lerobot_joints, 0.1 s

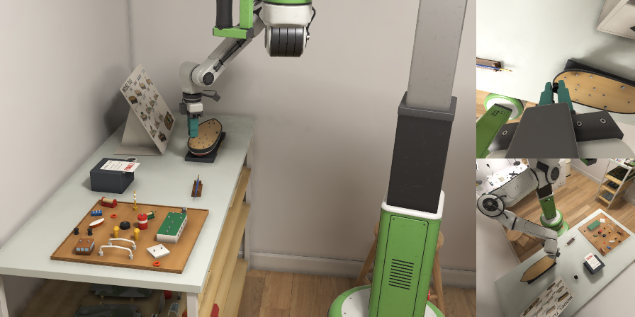R joints 68 97 -130 124 71 -54 18, 709 -159 968, 0 0 -100, 68 -74 0, 13. Torso joints 576. Base. Camera -148 1606 1692, 33 -86 -39, -93 -37 2
{"j1.pos": 68.0, "j2.pos": 96.7, "j3.pos": -129.9, "j4.pos": 124.5, "j5.pos": 71.2, "j6.pos": -53.8, "j7.pos": 17.5, "grip.pos": 14, "t1.pos": 576.4, "forward.pos": 0.0, "left.pos": 0.0, "turn_left.pos": 0.0}

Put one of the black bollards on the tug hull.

{"j1.pos": 69.2, "j2.pos": 95.7, "j3.pos": -130.4, "j4.pos": 121.5, "j5.pos": 71.4, "j6.pos": -53.0, "j7.pos": 12.9, "grip.pos": 11, "t1.pos": 575.2, "forward.pos": 0.0, "left.pos": 0.0, "turn_left.pos": 0.0}
